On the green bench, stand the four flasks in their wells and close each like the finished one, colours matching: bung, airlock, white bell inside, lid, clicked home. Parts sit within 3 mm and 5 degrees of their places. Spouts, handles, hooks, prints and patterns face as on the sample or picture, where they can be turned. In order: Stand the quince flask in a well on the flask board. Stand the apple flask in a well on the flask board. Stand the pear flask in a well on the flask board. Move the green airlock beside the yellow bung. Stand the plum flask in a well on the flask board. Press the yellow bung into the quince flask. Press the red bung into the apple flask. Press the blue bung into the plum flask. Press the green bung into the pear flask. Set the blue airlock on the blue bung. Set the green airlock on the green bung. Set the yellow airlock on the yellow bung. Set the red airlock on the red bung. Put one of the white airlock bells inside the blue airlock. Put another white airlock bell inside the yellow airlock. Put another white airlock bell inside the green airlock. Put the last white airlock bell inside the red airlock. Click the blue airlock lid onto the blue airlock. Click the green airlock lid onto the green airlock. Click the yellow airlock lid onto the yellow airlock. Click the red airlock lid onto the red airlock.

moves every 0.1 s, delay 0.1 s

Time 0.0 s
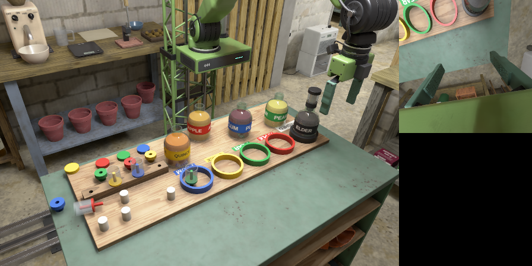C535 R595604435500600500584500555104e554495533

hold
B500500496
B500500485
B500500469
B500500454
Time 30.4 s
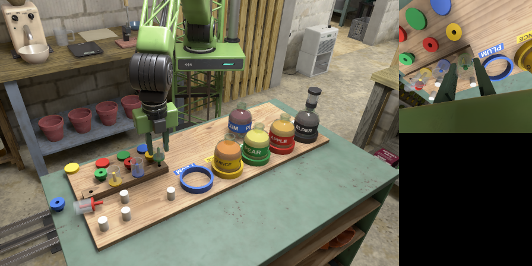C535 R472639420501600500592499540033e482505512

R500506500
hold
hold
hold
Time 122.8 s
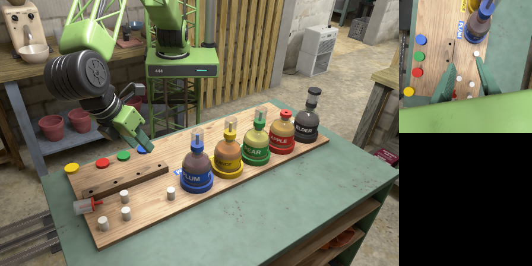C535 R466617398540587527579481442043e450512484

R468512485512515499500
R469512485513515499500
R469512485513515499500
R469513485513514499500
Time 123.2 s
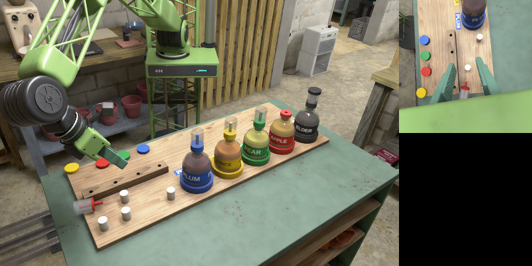C535 R452622391548582532564493423043e439527476

R470515485513514499500
R471519485514514500500
R473521487514513500500
R477526489514512500500
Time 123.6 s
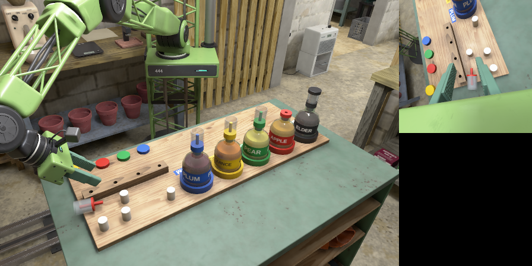C535 R439628384556574537546509412043e428546468

R481527491513511500500
R489526493509508500500
R494522497505505500500
R499512500
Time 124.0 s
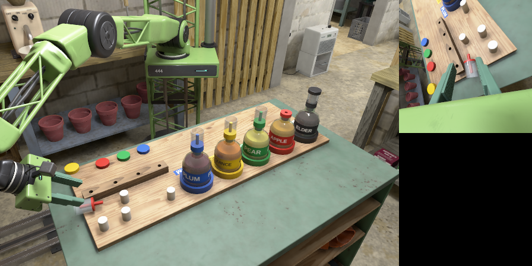C535 R431639380561568541532526409043e421567463

hold
R500500500500500500500
hold
R500501500
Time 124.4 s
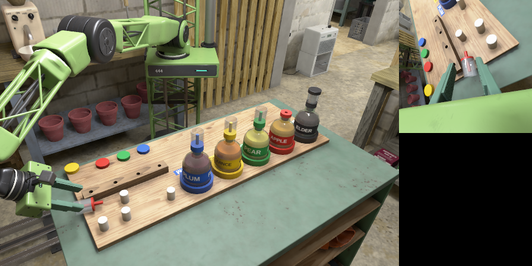C535 R431642380562567541530527409043e420570462

R500505501500499500500
R499511502
R498514501500499500500
R499511500500499500500
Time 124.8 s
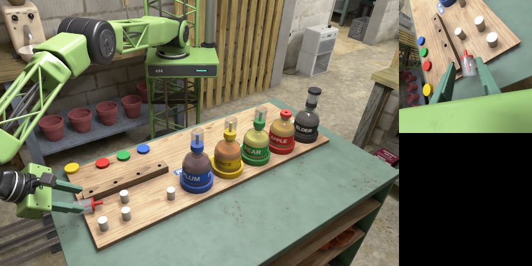C535 R430645380562567541531528409043e420571462

R501507496
R503505492
R503507494
R501511497500500500497
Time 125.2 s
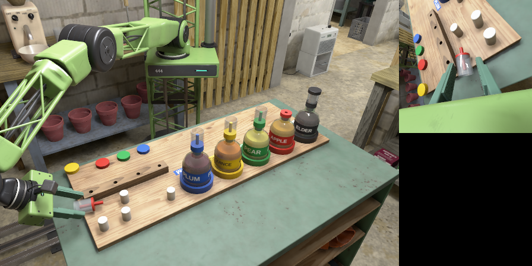C535 R430648379561567542532528409043e420577461

R502512499
hold
R504511497497500500460
R504511497497501500460
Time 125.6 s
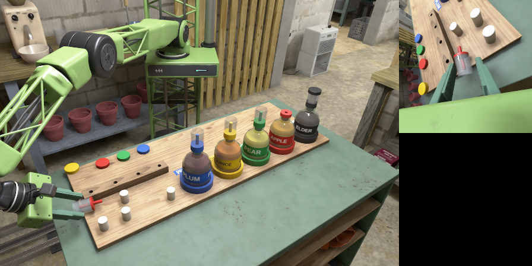C535 R430648379561566544532530410041e420581460

R504511497497501500464
hold
hold
hold
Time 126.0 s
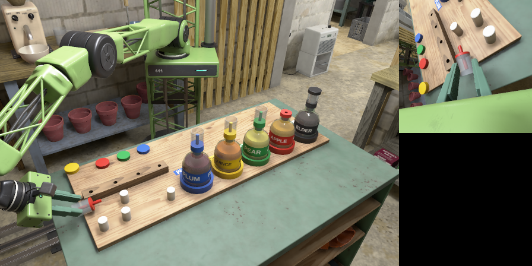C535 R430648379561566544532530410026e420580460

hold
R505512498498501499518
hold
hold
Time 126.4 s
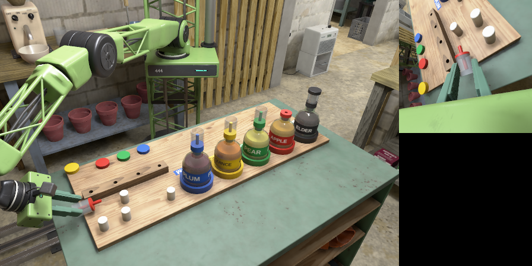C535 R430648379561566543532530410027e420580460

hold
R504509497
hold
hold
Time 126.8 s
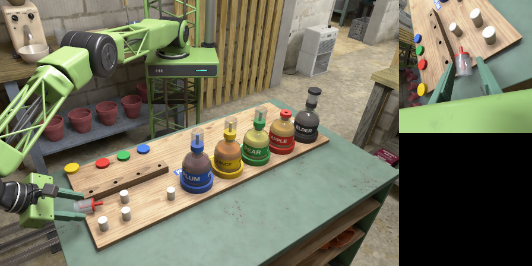C535 R431649379561566544532530410045e421580460

hold
hold
hold
hold
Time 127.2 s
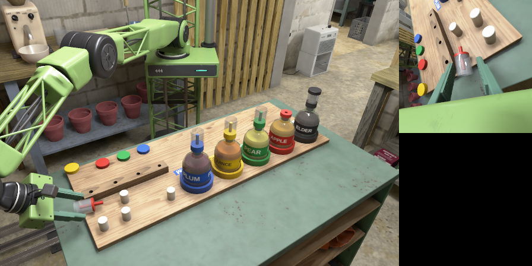C535 R430649379561566544532530410045e420581460

R495507494495500501500
R488507492491500503500
R485508492486500505500
R485508494483500507500
